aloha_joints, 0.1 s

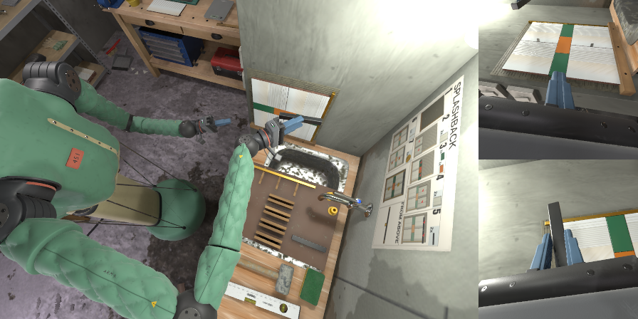R joints 84 35 -97 106 -13 -54 5, 925 3 376, 95 31 -2, 1 -10 -100, 21. L joints -9 18 -19 129 -49 -27 137, 657 170 195, 98 -6 17, 18 16 -97, 0. Torso joints 867. Base. Camera 734 -380 1053, -5 38 -93, 99 -12 -10
[-0.159, 0.311, -0.327, 2.247, -0.861, -0.465, 2.396, 0.00, 1.474, 0.604, -1.700, 1.851, -0.223, -0.948, 0.080, 0.19, 0.867, 0.000, 0.000, 0.000]

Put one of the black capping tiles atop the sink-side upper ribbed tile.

[-0.159, 0.312, -0.327, 2.248, -0.860, -0.465, 2.396, 0.00, 1.474, 0.503, -1.656, 1.785, -0.178, -1.047, 0.107, 0.00, 0.866, 0.000, 0.000, 0.000]
